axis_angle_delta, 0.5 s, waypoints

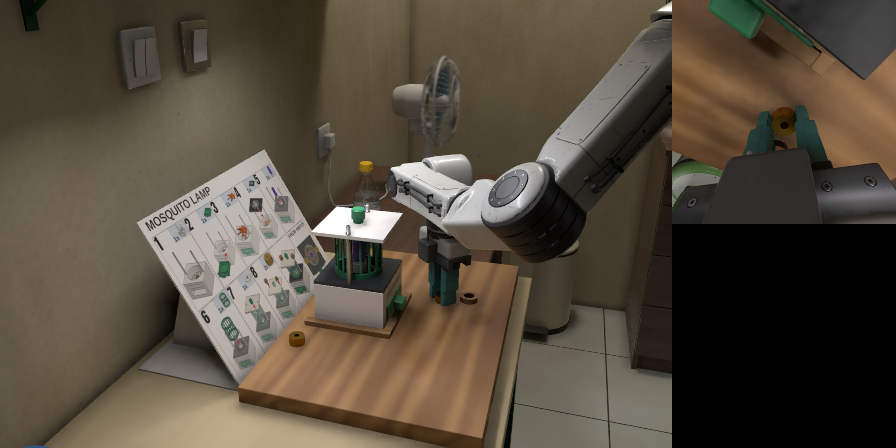R 610 -249 803, 0 0 -100, 37 -93 0, 26. Base. Camera 857 764 1359, -5 -93 -37, -100 6 -3

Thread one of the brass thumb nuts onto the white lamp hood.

position: 0.0 0.0 1.3; gripper: 1.5
base: 0.0 0.0 0.0
